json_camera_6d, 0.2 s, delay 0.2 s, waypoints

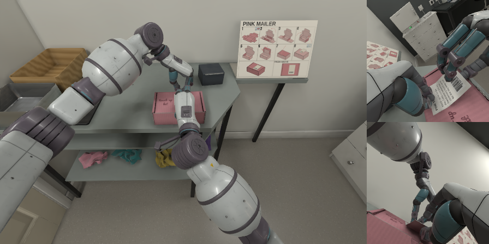R -1 -82 662, 1 -26 97, 0 -97 -26, 23, tips 22 35 153, 30 78 154, 6 78 155. L -10 -137 744, -2 67 74, -100 3 -5, 0, tips 19 -54 151, 31 -62 154, 6 -64 154. Base. Head 0 46. Camera 527, 0 -70 -72
{"right": {"position": [-0.001, -0.082, 0.662], "rotation": [-1.000, -0.007, 0.008, 0.005, -0.966, -0.260], "gripper": 0.023, "thumb": [0.022, 0.035, 0.153], "index": [0.030, 0.078, 0.154], "middle": [0.006, 0.078, 0.155]}, "left": {"position": [-0.010, -0.137, 0.744], "rotation": [0.053, 0.738, -0.673, -0.998, 0.028, -0.047], "gripper": 0.000, "thumb": [0.019, -0.054, 0.151], "index": [0.031, -0.062, 0.154], "middle": [0.006, -0.064, 0.154]}, "base": [0.000, 0.000, 0.000], "head": [-0.001, 0.799]}

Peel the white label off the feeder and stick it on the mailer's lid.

{"right": {"position": [0.000, -0.084, 0.668], "rotation": [-1.000, -0.005, 0.009, 0.006, -0.998, 0.056], "gripper": 0.022, "thumb": [0.021, 0.035, 0.153], "index": [0.030, 0.077, 0.154], "middle": [0.006, 0.077, 0.154]}, "left": {"position": [-0.012, -0.133, 0.748], "rotation": [0.047, 0.737, -0.674, -0.999, 0.023, -0.045], "gripper": 0.000, "thumb": [0.025, -0.082, 0.139], "index": [0.029, -0.045, 0.146], "middle": [0.007, -0.054, 0.149]}, "base": [0.000, 0.000, -0.001], "head": [0.001, 0.797]}
